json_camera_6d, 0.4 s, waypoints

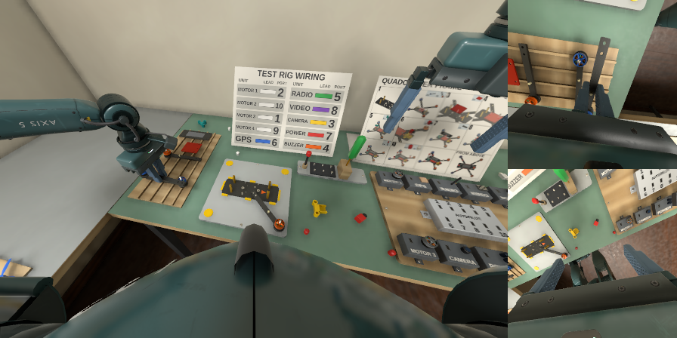R 285 -57 268, 1 67 74, 90 31 -29, 110. L -281 21 508, 0 66 75, -29 72 -63, 13. Base. Head 0 48. Camera 476, 0 -67 -74
{"right": {"position": [0.285, -0.057, 0.268], "rotation": [0.427, -0.674, 0.602, 0.904, 0.312, -0.291], "gripper": 0.110}, "left": {"position": [-0.281, 0.021, 0.508], "rotation": [0.956, 0.220, -0.195, -0.294, 0.715, -0.634], "gripper": 0.013}, "base": [0.000, 0.000, 0.000], "head": [0.001, 0.837]}

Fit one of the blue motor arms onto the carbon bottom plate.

{"right": {"position": [0.285, -0.057, 0.268], "rotation": [0.427, -0.674, 0.603, 0.904, 0.312, -0.291], "gripper": 0.110}, "left": {"position": [-0.132, -0.041, 0.518], "rotation": [0.718, 0.520, -0.463, -0.696, 0.534, -0.480], "gripper": 0.000}, "base": [0.000, 0.000, 0.000], "head": [0.001, 0.836]}
